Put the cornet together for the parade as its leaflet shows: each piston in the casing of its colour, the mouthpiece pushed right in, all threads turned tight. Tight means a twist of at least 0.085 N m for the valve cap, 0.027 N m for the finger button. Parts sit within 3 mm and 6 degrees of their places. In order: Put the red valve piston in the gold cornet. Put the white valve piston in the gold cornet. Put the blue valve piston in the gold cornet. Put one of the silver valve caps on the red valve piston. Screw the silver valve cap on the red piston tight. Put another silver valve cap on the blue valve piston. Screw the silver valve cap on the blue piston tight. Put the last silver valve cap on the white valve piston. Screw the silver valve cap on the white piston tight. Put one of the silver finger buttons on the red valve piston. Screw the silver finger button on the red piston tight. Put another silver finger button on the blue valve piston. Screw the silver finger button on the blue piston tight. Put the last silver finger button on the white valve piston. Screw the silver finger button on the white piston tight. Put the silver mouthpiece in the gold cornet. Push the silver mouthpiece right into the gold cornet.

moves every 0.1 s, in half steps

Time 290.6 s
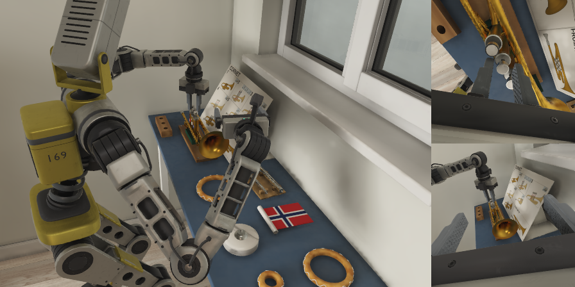C531 R517602469490507599599498510110e490652380 L480652572500600500593501463027e410605585

L500462500e502478498
L497452519507506495500e488474502
L495462550520520486500e469480508
L489476577531532480500
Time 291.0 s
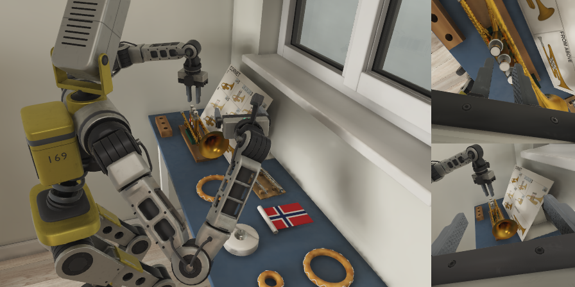C531 R517601469490507599599498510110e490652380 L480644575503600505591499459027e407601585

L490492591537536477500
L493500597538538475500
L493508599538538473500
L495518598533538470500
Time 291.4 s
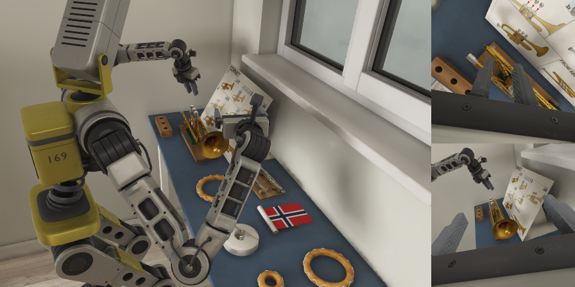C531 R517602469490507599599498510110e490653380 L478643598528591530574499433027e391603588

L499528600527536469500
L502534601525534467500
L503538599524534465500
L510546592522534466500
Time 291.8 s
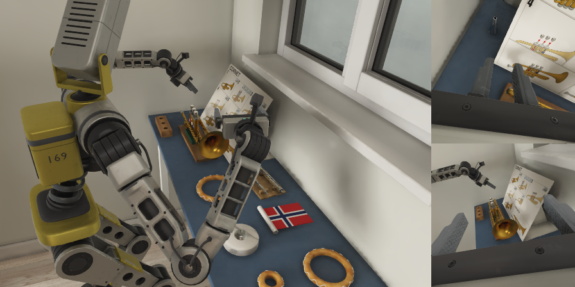C531 R517602469490507599599498510110e490653380 L478650620557574535553499415027e376609587

L522556581519530468500
L534564567516524473500
L545568549510520478500
L547564536505514485500
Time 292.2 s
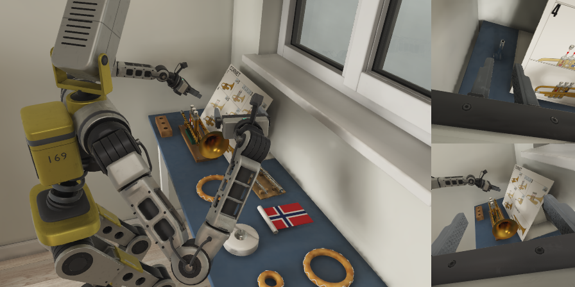C531 R517602469490507599599498510110e490652380 L485663634577557529535501406027e380615587

L541552525502506489500
L533540514501502494500
L526532508
L519524505
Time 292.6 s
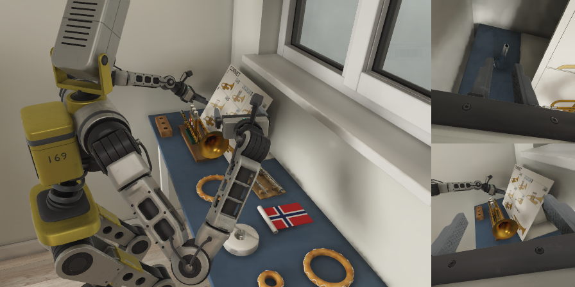C531 R517602469490507599599498510110e490652380 L492672638580553527532501405027e389624586

L511512502
hold
hold
hold
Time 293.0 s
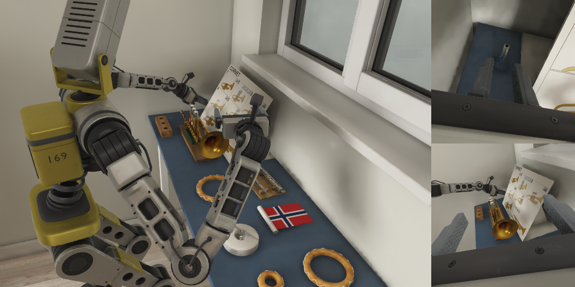C531 R517602469490507599599498510110e490652380 L493674639580553527532501405027e391625586

L513510506
L528522509
L532528507
L528522507
